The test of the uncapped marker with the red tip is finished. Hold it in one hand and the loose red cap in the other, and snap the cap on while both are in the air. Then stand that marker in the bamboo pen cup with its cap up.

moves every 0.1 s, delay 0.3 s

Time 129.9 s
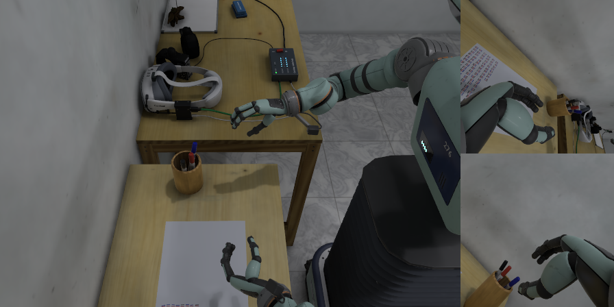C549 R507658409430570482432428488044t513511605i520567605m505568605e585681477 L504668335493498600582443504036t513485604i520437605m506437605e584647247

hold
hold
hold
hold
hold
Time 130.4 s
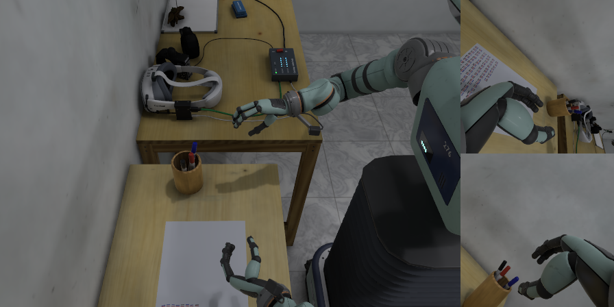C549 R507658409430569483432428488044t513511605i520567605m505568605e586681477 L504669335493498600582443504036t513485604i520437605m506437605e584647247

hold
hold
hold
hold
hold
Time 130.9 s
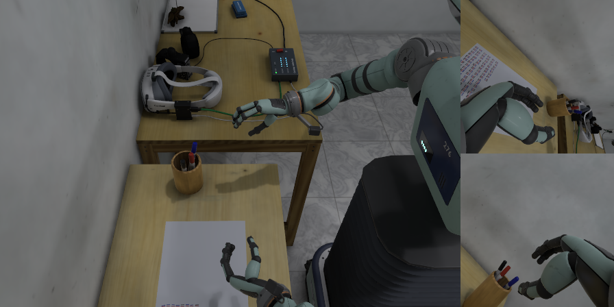C549 R507658409430569482432428488044t513511605i520567605m505568605e586681477 L504669335493498600582443504036t513485604i520437605m506437605e584647247

done
